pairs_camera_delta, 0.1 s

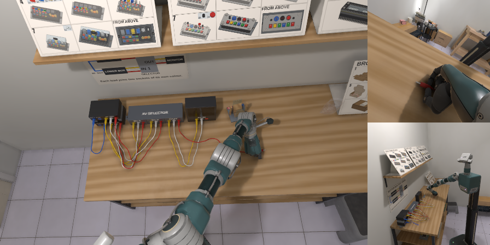R 384 154 1304, 34 40 85, 5 90 -44, 0, tips 18 35 105, 20 56 107, 7 44 64, -10 41 58, -21 41 52. Base. Camera 1276, -10 -41 -91

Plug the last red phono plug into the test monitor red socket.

position x=+1 y=-4 z=+0 rotation rx=+0.2 ry=+0.1 rz=-0.6 thumb thumb_x=+1 thumb_y=+7 thumb_z=-3 index index_x=+0 index_y=-8 index_z=-3 middle middle_x=+0 middle_y=+1 middle_z=-1 ring ring_x=+0 ring_y=+1 ring_z=-2 little little_x=+0 little_y=+1 little_z=-1 | base forward=+0 left=+0 turn_left=+0.0
